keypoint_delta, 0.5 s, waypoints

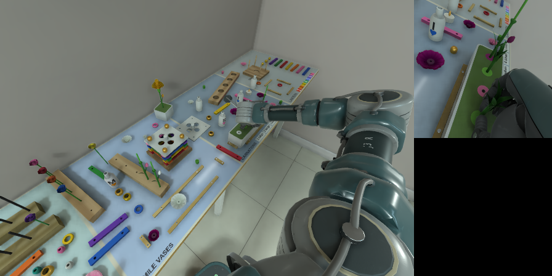R 182 568 574, -10 97 20, 73 -7 68, 0, tips 18 34 106, 19 54 108, 7 44 71, -10 41 63, -22 40 57. Base. Head -34 49. Camera 628, 0 75 66, 100 0 0

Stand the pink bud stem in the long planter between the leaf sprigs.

R518492481491501493507499509t500495500i499511500m499500503r500500502l500500502 B500500500
